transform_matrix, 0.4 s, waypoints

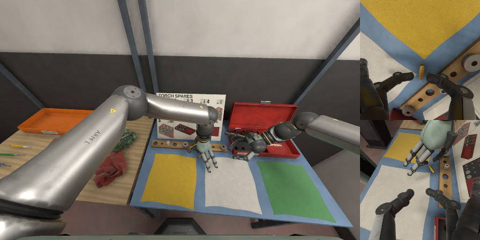R 449 -277 119, -6 73 -68, 99 13 6, 24, tips 0 -22 145, 23 103 129, 0 20 147, -23 103 129. L 481 -118 40, -4 -2 -100, 86 51 -5, 23, tips 0 21 129, 23 -102 129, 0 -19 130, -23 -103 129. Base. Head 0 45. Camera 137 -4 669, 70 0 -71, 0 -100 0
right matrix: -0.130 0.990 -0.056 0.449 0.668 0.129 0.733 -0.277 0.732 0.057 -0.678 0.119; gripper: 0.024; thumb: 0.000 -0.022 0.145; index: 0.023 0.103 0.129; middle: 0.000 0.020 0.147; ring: -0.023 0.103 0.129
left matrix: -0.515 0.856 -0.042 0.481 0.857 0.515 -0.021 -0.118 0.003 -0.047 -0.999 0.040; gripper: 0.023; thumb: 0.000 0.021 0.129; index: 0.023 -0.102 0.129; middle: 0.000 -0.019 0.130; ring: -0.023 -0.103 0.129
base: 0.000 0.000 0.000
head: 0.000 0.785

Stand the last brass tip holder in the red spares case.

right matrix: -0.105 0.994 -0.044 0.448 0.664 0.103 0.740 -0.277 0.740 0.049 -0.671 0.118
left matrix: -0.515 0.856 -0.038 0.484 0.857 0.515 -0.025 -0.117 -0.001 -0.046 -0.999 -0.002; middle: 0.000 -0.019 0.131
